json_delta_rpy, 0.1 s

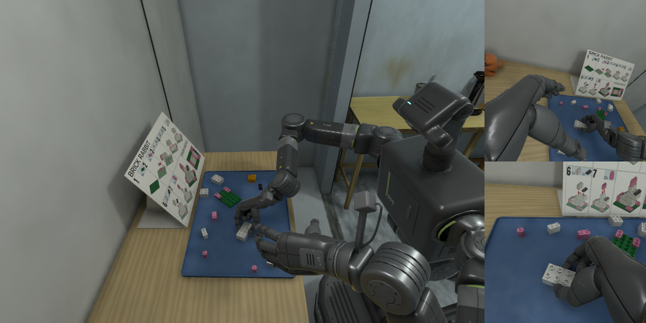R 585 -69 34, 26 40 -88, 84 -54 0, 14, tips 15 26 124, 15 67 125, 6 44 65, -10 41 57, -21 40 52. L 500 167 336, 0 -84 -54, -100 -3 4, 96, tips 15 12 123, 21 -106 124, 4 -106 125, -13 -107 122, -28 -104 102. Camera 597 504 789, -3 -78 -62, -99 8 -6

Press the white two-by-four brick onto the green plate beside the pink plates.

{"right": {"position": {"x": 3.3, "y": -10.3, "z": 1.0}, "rotation": {"roll": 0.0, "pitch": 0.1, "yaw": 4.4}, "grip": 0.00}}
